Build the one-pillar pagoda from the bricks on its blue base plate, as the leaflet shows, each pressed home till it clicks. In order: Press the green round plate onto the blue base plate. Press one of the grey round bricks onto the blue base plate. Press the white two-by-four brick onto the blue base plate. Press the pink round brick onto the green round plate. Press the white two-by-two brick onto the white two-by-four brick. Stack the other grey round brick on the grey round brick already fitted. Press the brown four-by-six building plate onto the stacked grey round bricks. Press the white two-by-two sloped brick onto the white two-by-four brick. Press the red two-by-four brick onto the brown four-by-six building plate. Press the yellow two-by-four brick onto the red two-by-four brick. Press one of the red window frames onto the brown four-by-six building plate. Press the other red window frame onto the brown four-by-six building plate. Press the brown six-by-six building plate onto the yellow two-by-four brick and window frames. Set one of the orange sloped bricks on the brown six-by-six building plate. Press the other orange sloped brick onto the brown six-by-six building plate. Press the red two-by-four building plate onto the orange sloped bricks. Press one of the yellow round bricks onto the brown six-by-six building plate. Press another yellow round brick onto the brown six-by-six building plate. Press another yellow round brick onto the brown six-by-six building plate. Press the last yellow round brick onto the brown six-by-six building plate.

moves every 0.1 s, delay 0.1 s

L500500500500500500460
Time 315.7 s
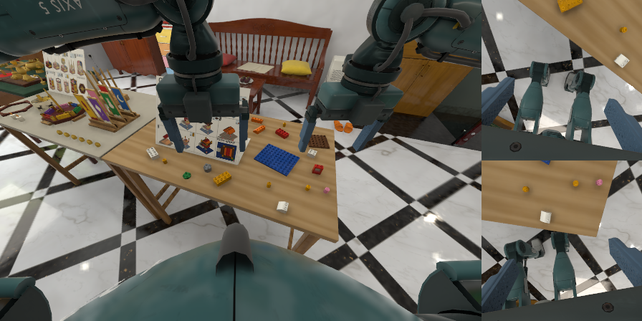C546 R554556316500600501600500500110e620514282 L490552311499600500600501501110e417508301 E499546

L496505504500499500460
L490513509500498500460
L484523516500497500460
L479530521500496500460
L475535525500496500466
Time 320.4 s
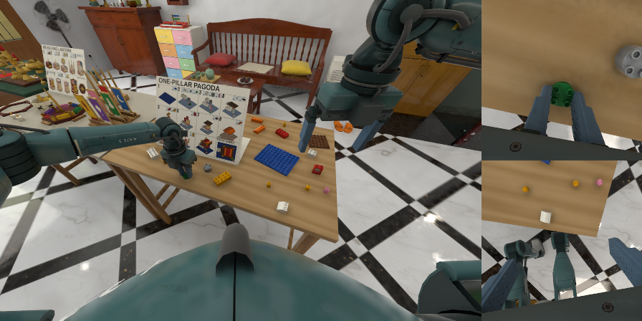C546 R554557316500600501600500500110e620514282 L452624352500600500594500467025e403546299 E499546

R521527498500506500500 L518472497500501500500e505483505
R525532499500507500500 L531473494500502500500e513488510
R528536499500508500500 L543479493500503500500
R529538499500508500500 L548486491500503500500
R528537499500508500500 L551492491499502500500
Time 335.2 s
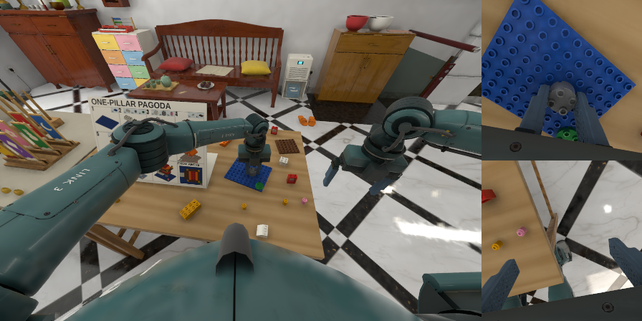C546 R581592314500600500597500475110e635533262 L517623354500600500600500499031e458551312 E499546

L500498500
hold
hold
hold
L500501500
L500502500500500500510
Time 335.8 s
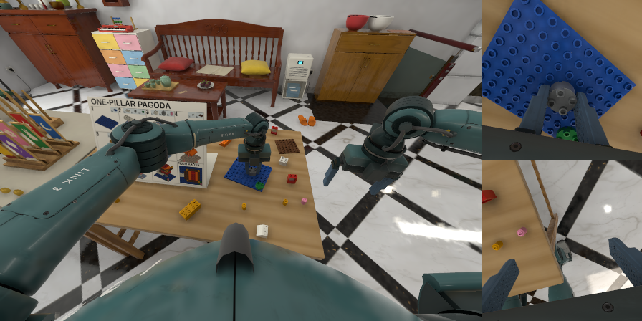C546 R581592314500600500597500475110e635532262 L517622353500600499600500499031e458550312 E499546

L500502500500500500509
hold
hold
L500498500
L500487500
L497476498500499500514
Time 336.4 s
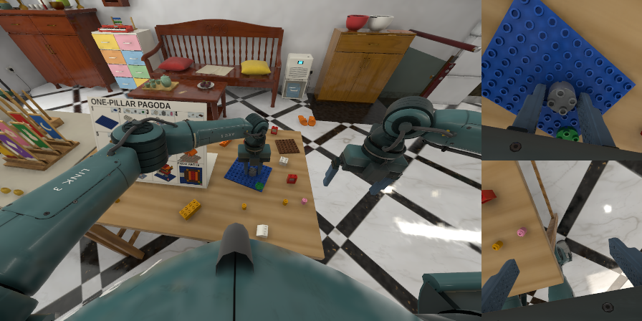C546 R581592314500600500597500475110e635532262 L517621353500600499600500499040e457550312 E499546

L483473491500496500500
L466478483500492500500
L454485479500489500500
L449490477499488500500
L447494478499488500500
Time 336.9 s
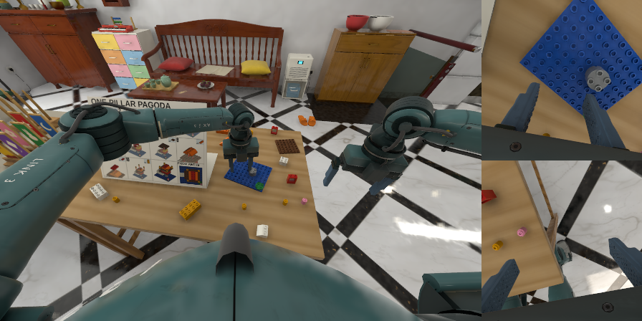C546 R581592314500600500597500475110e635532262 L503611347500600500599500511054e441543313 E499546

L445496480499488500500
L445497481499489501500e447490481
L444498483499489501500
L444498485500488501500
L444499486500488500500
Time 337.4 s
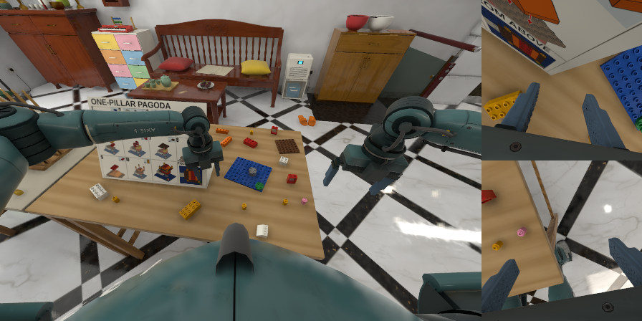C546 R581592314500600500597500475110e635533262 L474609337500600500595500531054e412539305 E499546

L444499487500489500500
L443499489499489500500
L443499491499488500500
L443499493500488501500
L443500495500489501500
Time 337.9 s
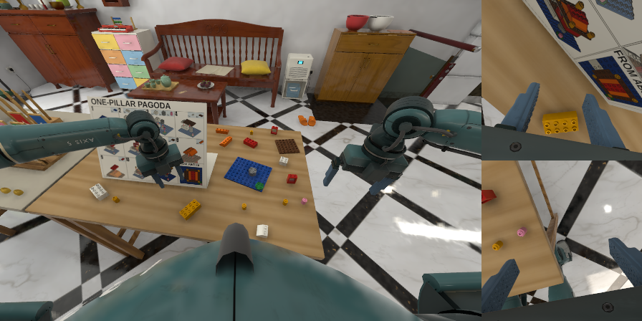C546 R581592314500600500597500475110e635533262 L442608332500600500585500552054e386538284 E499546

L443501496500489500500
L443501497500488500500
L442501499500488501500e484498470
L442502501500489501500e487495474
L443502502500489500500e491498478
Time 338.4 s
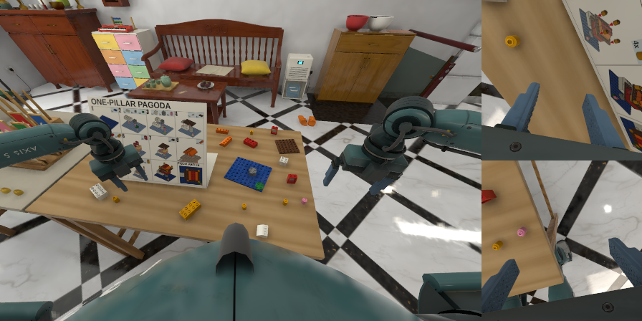C546 R581592314500600500597500475110e635533262 L415608331500600500574500567054e377538270 E499546

L443503503500489500500
L445505505500489500500
L450507506500490501500
L457508506500491501500
L468509506500494501500
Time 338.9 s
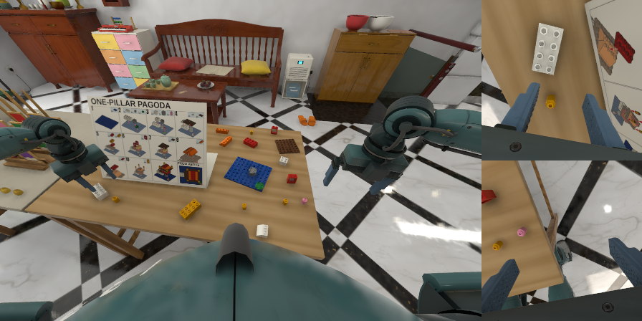C546 R581592314500600500597500475110e635532262 L388611333500600500560500580054e374538262 E499546

L479511504500497500500
L490508502
hold
hold
hold
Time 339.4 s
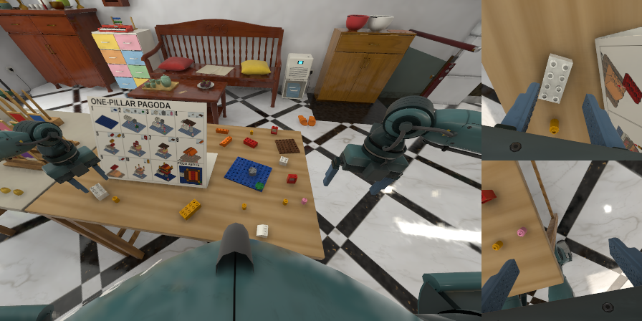C546 R581592314500600500597500475110e635532262 L380614335500600500557500582054e374540263 E499546

hold
L495506497500502501500
L492512495500504501500
L493518495500504500500
L497519498500503500500
L499516499
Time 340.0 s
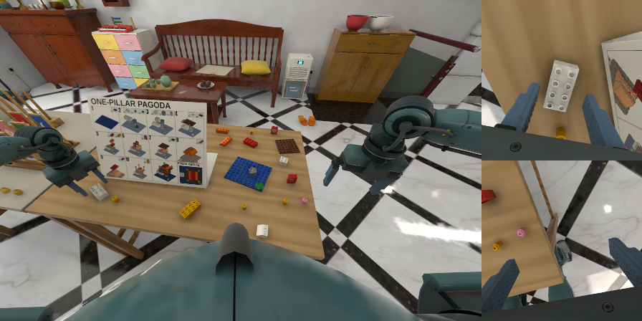C546 R581592314500600500597500475110e635532262 L378619333500600500560500580054e374541263 E499546

L500511500
L500506500
hold
hold
L500500500500500500460
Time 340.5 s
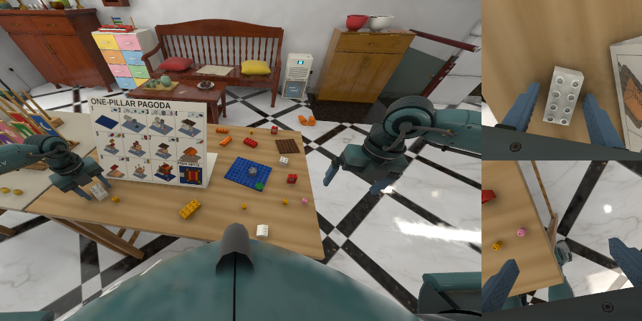C546 R581592314500600500597500475110e635532262 L378624333499600500561500579054e375542263 E499546

L500500500500500500460
L500500500500500500460
L500500500500500500461
hold
hold
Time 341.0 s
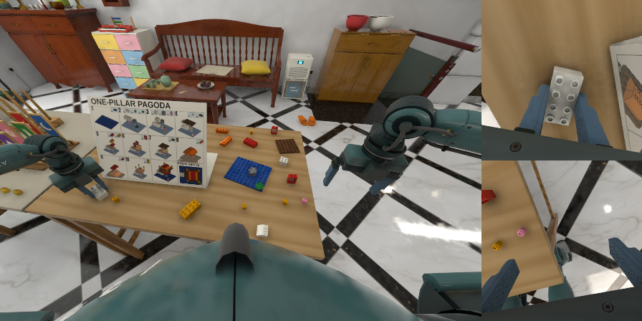C546 R581592314500600500597500475110e635532262 L378624333499600500561500579031e375542263 E499546

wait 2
L503487499
L507474497
L519467491500499500500
L531468485500498500500
L542472482500497500500
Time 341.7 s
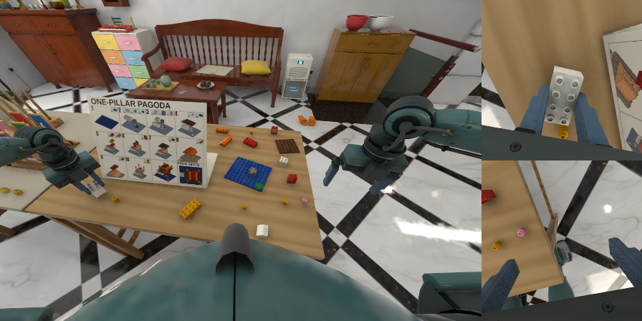C546 R581592314500600500597500475110e635532262 L383614331499600500560500580031e373539258 E499546

L548476482
L551481484499498499500e499494499
L553484486499498499500e500494506
L555486489500498499500e503496513
L555487491500498499500e507497520
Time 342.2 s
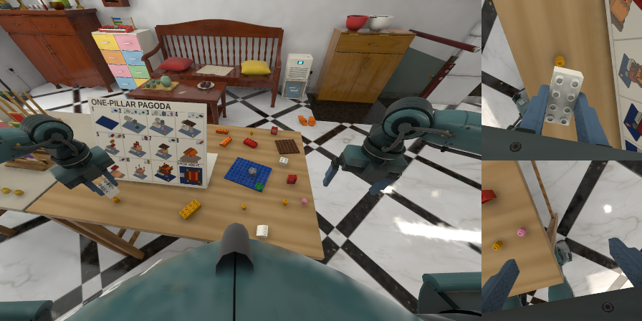C546 R581592315500600500597500475110e635533262 L405604323499600500557500582031e372538257 E499546

L556487495500498499500e510495527
L557489498499498499500e513493534
L557490502499498500500e517495540
L556490506500497500500e521495542
L556492510e526495544
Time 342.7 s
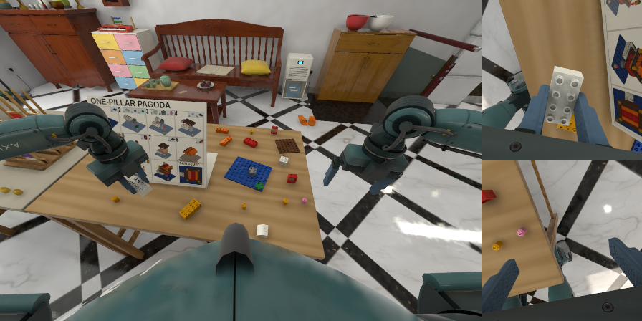C546 R581592314500600500597500475110e635532262 L434597320499600500554500584031e378534272 E499546

L555494514500498499500e531495544
L554495518500498499500e536496543
L553496521500498499500e539497540
L551497525500498500500
L550499528500498500500
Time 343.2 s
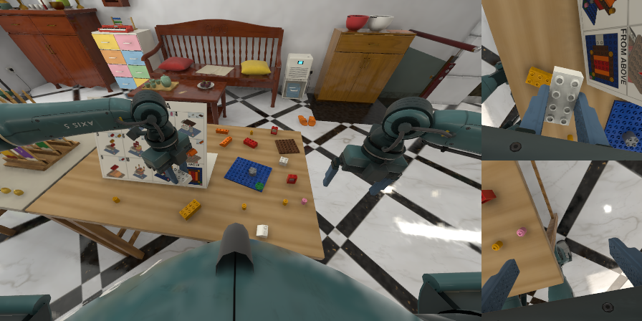C546 R581592314500600500597500475110e635533262 L463594328499600500551500586031e396532294 E499546

L548503531501497499500
L546506533
L542510536501498499500
L539515537501498500500
L535523537501498500500
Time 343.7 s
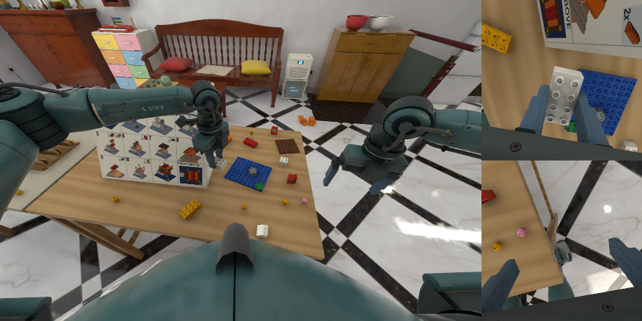C546 R581592314500600500597500475110e635532262 L487596343500600500547500588031e421534309 E499546

L530530535501498500500
L522535529501498500500
L515537522
L507535513501499500500
L502529507
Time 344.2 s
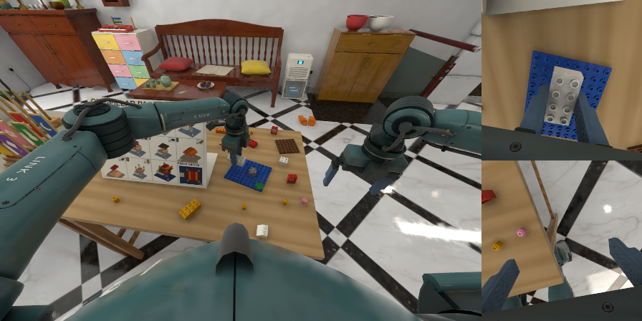C546 R581592314500600500597500475110e635532262 L502610359499600500544500590031e444543313 E499546

L499517503
hold
L499501501
hold
hold
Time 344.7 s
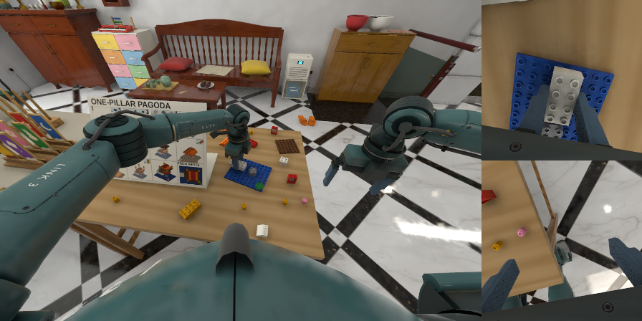C546 R581592314500600500597500475110e635532262 L503618361499600501544499590031e447548313 E499546

L500504499499500499500
L501507499
L500507500
L499505500
L498504500
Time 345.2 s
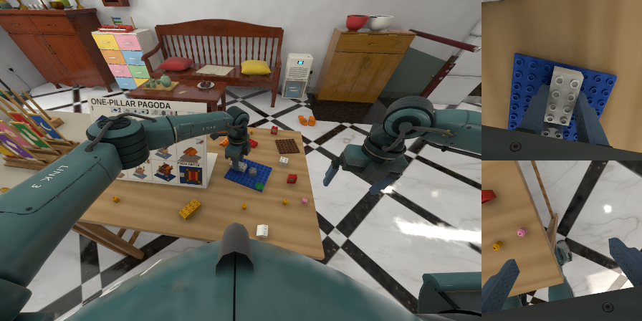C546 R581592314500600500597500475110e635532262 L503621361500600500544500590031e448549313 E499546

L498504500
L499505500
L500509500
L500512500
L500515500
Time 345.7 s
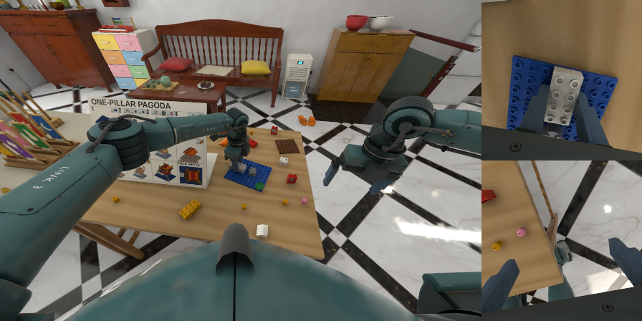C546 R581592315500600501597500475110e635533263 L503622361500600500543500590031e448550313 E499546

hold
hold
L500508500
L500505500
L500501500
